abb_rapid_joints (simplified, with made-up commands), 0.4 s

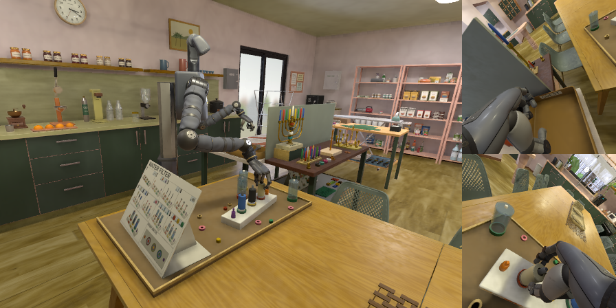R joints -17 49 -10 115 5 -73 81, 390 -421 878, 1 1 -100, 67 -74 0, 36, tips 15 20 124, 24 71 126, 6 72 125, -10 43 56, -22 42 51. L joints 4 32 11 117 51 -88 -21, 460 320 1018, 0 0 -100, -86 51 0, 28, tips 16 -17 107, 16 -77 108, 6 -44 74, -10 -41 66, -21 -39 59. Torso joints 839. Base. Camera 55 -1550 1361, 14 95 -27, 99 -14 3
T_ROB_R: MoveAbsJ [-17.4,49.3,-10.1,114.7,4.8,-73.3,80.9], v10, fine, tool0;
T_ROB_R: g_MoveTo 36.3;
T_ROB_R: Set_thumb [15.2,19.9,124.4];
T_ROB_R: Set_index [24.2,70.8,125.7];
T_ROB_R: Set_middle [5.7,71.6,125.4];
T_ROB_R: Set_ring [-9.9,43.2,55.5];
T_ROB_R: Set_little [-22.0,41.8,50.6];
T_ROB_L: MoveAbsJ [3.6,31.9,11.5,116.7,51.3,-87.8,-20.8], v10, fine, tool0;
T_ROB_L: g_MoveTo 28.3;
T_ROB_L: Set_thumb [16.4,-17.1,106.5];
T_ROB_L: Set_index [16.1,-77.2,107.7];
T_ROB_L: Set_middle [6.2,-43.5,74.1];
T_ROB_L: Set_ring [-9.8,-40.5,66.1];
T_ROB_L: Set_little [-21.0,-39.3,59.4];
Set_torso [838.6];
Set_base [0.0,0.0,0.0];

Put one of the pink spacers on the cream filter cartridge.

T_ROB_R: MoveAbsJ [-17.4,49.3,-10.0,114.8,4.9,-73.5,80.9], v10, fine, tool0;
T_ROB_R: g_MoveTo 45.2;
T_ROB_R: Set_thumb [15.2,16.9,124.4];
T_ROB_R: Set_index [24.3,77.1,125.7];
T_ROB_R: Set_middle [5.7,77.0,125.4];
T_ROB_R: Set_ring [-9.9,40.7,63.2];
T_ROB_R: Set_little [-21.0,39.3,57.3];
T_ROB_L: g_MoveTo 28.1;
T_ROB_L: Set_thumb [16.4,-16.7,106.3];
T_ROB_L: Set_index [15.9,-76.5,107.4];
T_ROB_L: Set_middle [6.3,-43.5,73.6];
T_ROB_L: Set_ring [-9.8,-40.6,65.6];
T_ROB_L: Set_little [-20.7,-39.3,59.3];
